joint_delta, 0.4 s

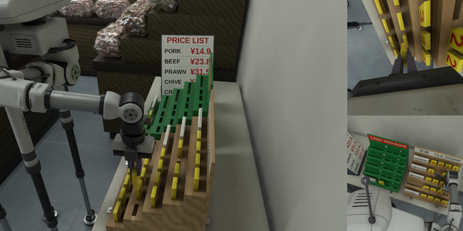R joints 97 106 -93 108 -76 82 -80, 595 -321 199, 1 -1 -100, 100 0 1, 11. Torso joints 684. Base. Camera 761 -900 783, -8 84 -54, 99 11 3

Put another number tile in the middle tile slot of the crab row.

R478516512644499470663489
